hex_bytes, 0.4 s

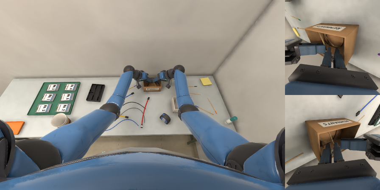R 102 737 573, -62 76 21, -78 -55 -29, 13. L 51 736 573, 62 75 23, -78 56 27, 13. Base. Camera 1596, 0 86 51, 100 0 0

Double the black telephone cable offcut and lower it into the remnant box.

76A8D76626D67E887BAF676B72C66491B7F3786B67800800800
